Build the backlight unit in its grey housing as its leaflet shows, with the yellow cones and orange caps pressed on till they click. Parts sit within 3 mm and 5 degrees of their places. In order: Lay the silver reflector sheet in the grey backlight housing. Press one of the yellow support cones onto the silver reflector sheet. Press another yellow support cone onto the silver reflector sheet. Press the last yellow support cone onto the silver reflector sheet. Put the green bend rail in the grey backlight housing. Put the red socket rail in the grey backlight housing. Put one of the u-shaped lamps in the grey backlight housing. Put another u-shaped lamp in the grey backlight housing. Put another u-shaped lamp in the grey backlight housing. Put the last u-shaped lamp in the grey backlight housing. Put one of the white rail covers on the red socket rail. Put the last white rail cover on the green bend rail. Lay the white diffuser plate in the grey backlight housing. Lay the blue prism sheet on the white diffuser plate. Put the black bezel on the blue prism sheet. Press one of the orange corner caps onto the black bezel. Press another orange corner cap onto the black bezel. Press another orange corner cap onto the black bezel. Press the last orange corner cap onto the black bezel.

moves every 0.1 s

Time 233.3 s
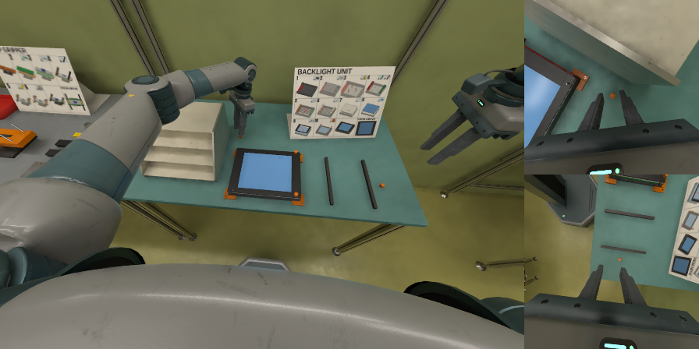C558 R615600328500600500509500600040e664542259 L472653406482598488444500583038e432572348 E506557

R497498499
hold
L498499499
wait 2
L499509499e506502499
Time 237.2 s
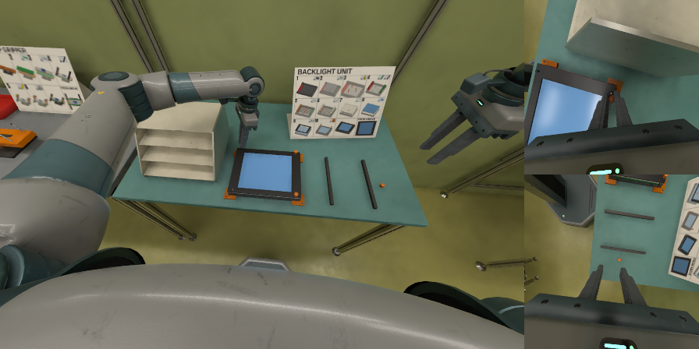C558 R615599328500600500509500600040e664542259 L478647380480598493467500594014e416569346 E506557

hold
hold
L497501499
L495502498
L494503497
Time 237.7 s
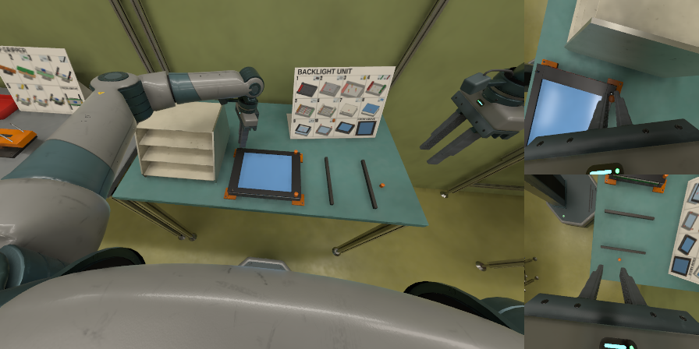C558 R615599328500600500509500600040e664542259 L478647380480598493467500594014e416569345 E506557

L494503497
L494504497
L494505497
L496505498
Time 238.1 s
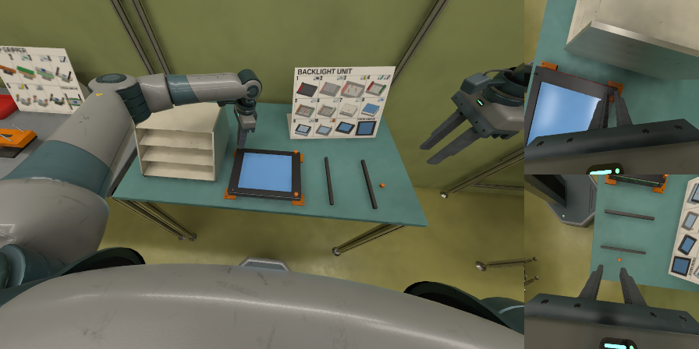C558 R615599328500600500509500600040e664542259 L476648380480598493467500594014e414570345 E506557

L497506498
L498506499
L499506499
L499506499
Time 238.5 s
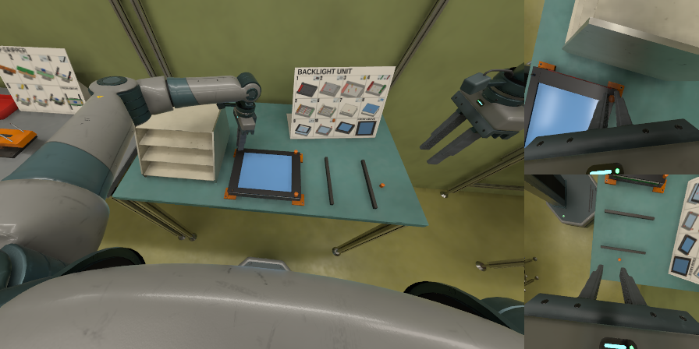C558 R615599328500600500509500600040e664542259 L476651379480598493467500594014e414571345 E506557

L499507499
L499507499
L499507499
hold
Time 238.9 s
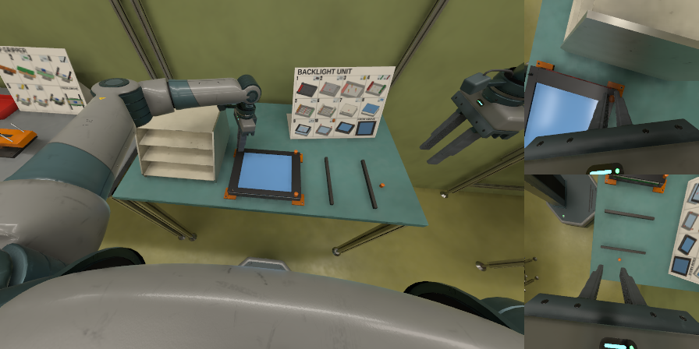C558 R615599328500600500509500600040e664542259 L476652379480598493467500594014e415572345 E506557

hold
hold
R501513503500508500500 L498502499
R504528506500516500503e499505504 L498500499500501500515
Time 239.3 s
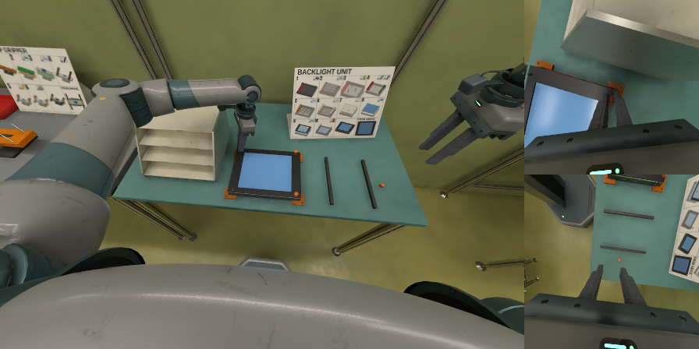C558 R615600329500600500510500599040e664542260 L476653380480598493467500594014e415572345 E506557

R507545510500525500500 L498499499500501500510
R510554511500530500495 L498497499
R510559511500533500500 L499482499
R511561511501535500500 L499466498e499480503
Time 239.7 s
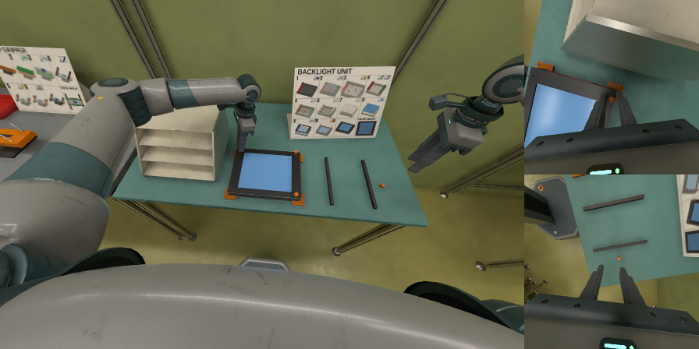C558 R619619332499600499545501590038e664546260 L476650379480598493468500595024e414572344 E506557

R511561512501535499500 L498448498e496470503
R511561513501535499500 L494437497e492464502
R510560512501532499500 L488432495500501499500e485463499
R508558511501528500500e495517516 L482432491500503498500
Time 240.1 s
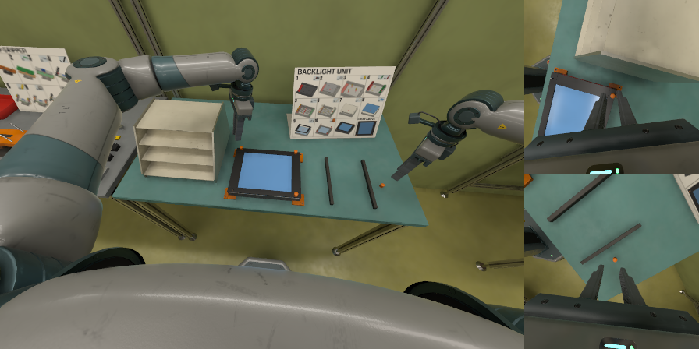C558 R622639337500600499575501566038e663552264 L474631378481598494468500595024e411561345 E506557

R505551507501519500500e495514515 L472436487500505498500
R502542503 L464442483500506497504e460465485
R500527500 L454451479499508497500e451471479
L447460476499509496503e444479473
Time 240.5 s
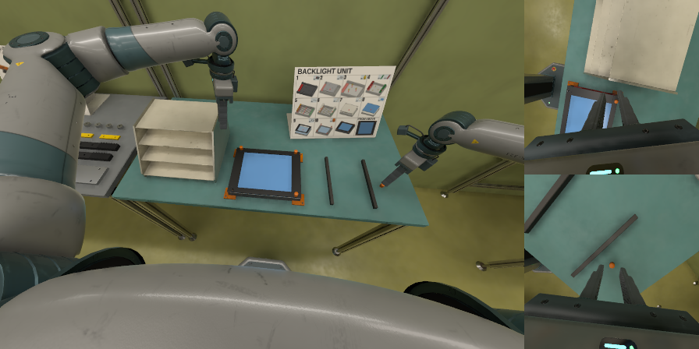C558 R624652338500600499583501556038e662556268 L464614374483599496474500597028e398549340 E506557

L442469473499510495500e440486467
L438477471500510495500
L437484470500511495500
L436487470500511495505
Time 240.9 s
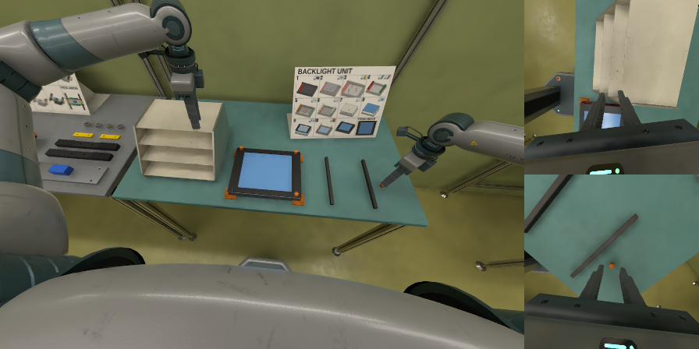C558 R624653338500600500583500556038e662556268 L443604364489599498487501599036e378545328 E506557

L436489470500511495500
L435490470500511495500
L436490470500511495500
L437490470500511495504
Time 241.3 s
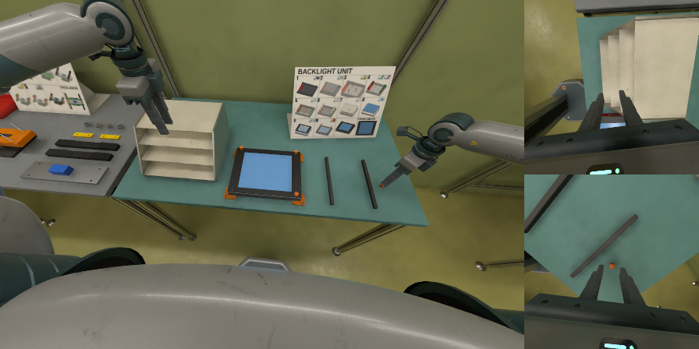C558 R624653338500600500583500556038e663556268 L422601355495600500500500600040e358547309 E506557

L442491472500510495500e460501441
L449492476500509496500
L466494483
L482496491
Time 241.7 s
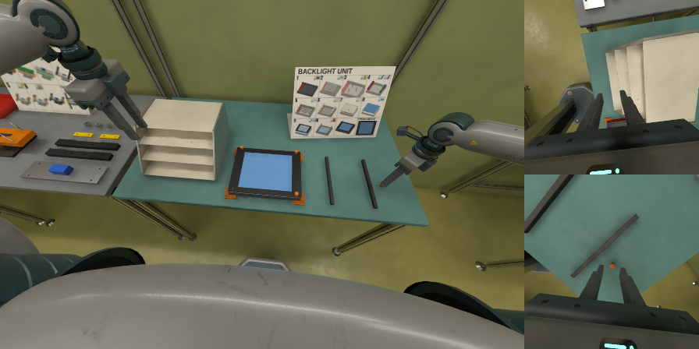C558 R624652339500600500583500556038e663556268 L408599348500600500509500600040e347547291 E506557

hold
hold
L500499499500500500500
hold
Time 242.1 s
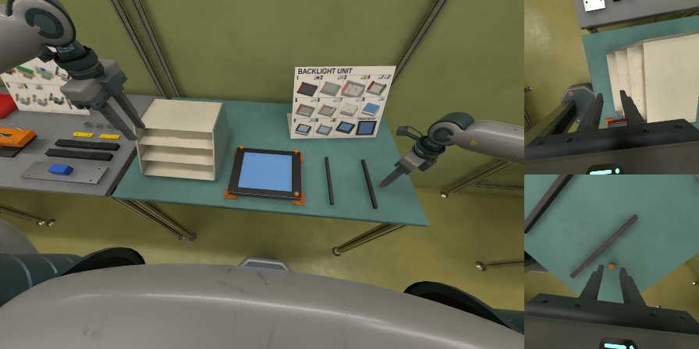C558 R624653338500600500583500556038e662556268 L406599347500600500509500600040e346547290 E506557

hold
hold
hold
R501499499 L501500500
hold
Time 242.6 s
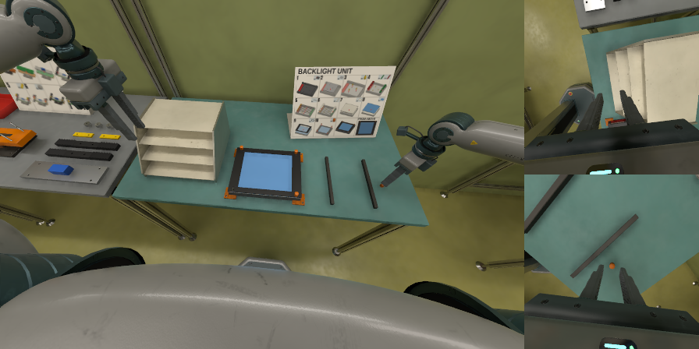C558 R624653338500600500583500556038e663556268 L407599348500600500509500600040e346547290 E506557

hold
hold
hold
R500510500500501500500
R499520501
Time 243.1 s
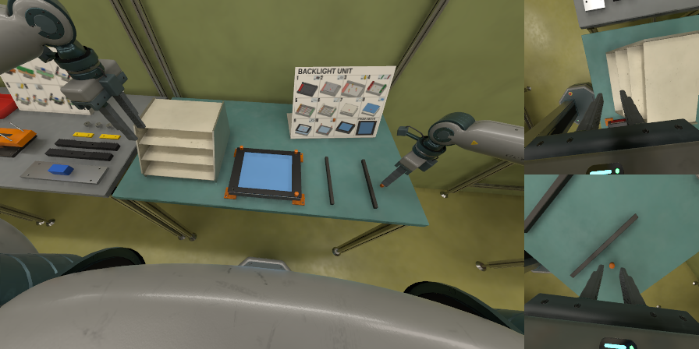C558 R624653338500600500583500556038e663556268 L407599348500600500509500600040e346547290 E506557

R499527501
R500526501
R500518500501500499500
R500509499
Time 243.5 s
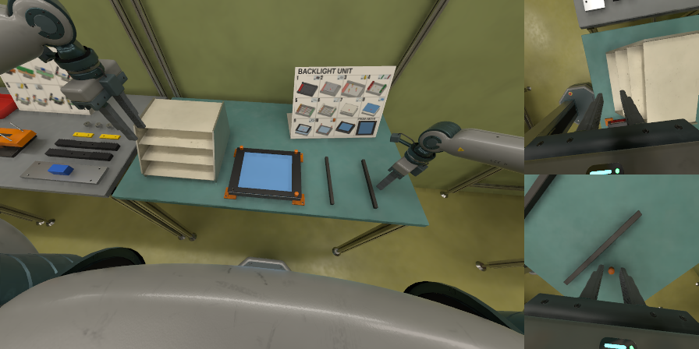C558 R624661339500600499583501556038e661560271 L407599348500600500509500600040e346547290 E506557

L500499498
hold
hold
R500499499500500500471
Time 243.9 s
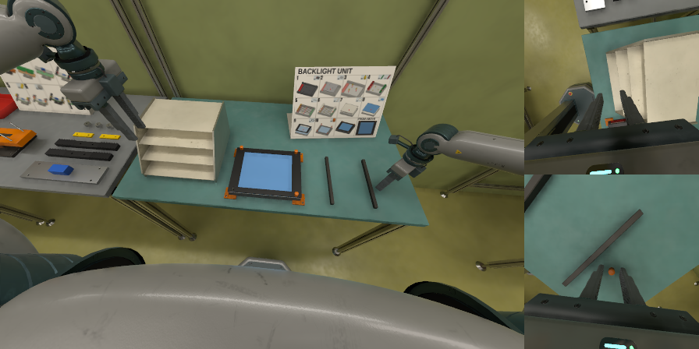C558 R624662339501600500583499556038e661560271 L407599348500600500509500600040e346547290 E506557

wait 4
R500499499500500500495
L500499499
hold
hold
R499484499e501491499
